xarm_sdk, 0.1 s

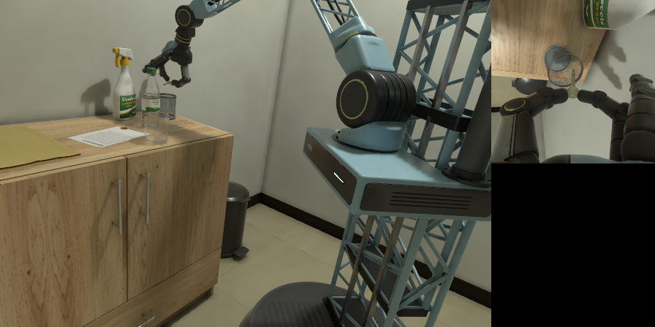R 598 -680 951, 25 -31 -92, 82 -44 37, 14, tips 0 -20 158, 30 106 171, 0 17 160, -30 106 171. Camera 470 762 1150, -15 -93 -34, -99 11 12
arm.set_servo_cartesian([598.3, -679.8, 951.1, 157.9, 8.5, 58.3])
arm.set_gripper_position(80)
arm.move_thumb(0.0, -20.4, 158.0)
arm.move_index(30.3, 106.4, 170.8)
arm.move_middle(0.0, 17.2, 160.3)
arm.move_ring(-30.3, 105.9, 170.6)

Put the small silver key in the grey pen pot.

arm.set_servo_cartesian([600.4, -679.1, 934.8, 157.9, 8.4, 58.3])
arm.set_gripper_position(0)
arm.move_thumb(0.0, -18.2, 156.9)
arm.move_index(30.3, 106.8, 170.3)
arm.move_middle(0.0, 13.0, 158.2)
arm.move_ring(-30.3, 105.6, 170.8)
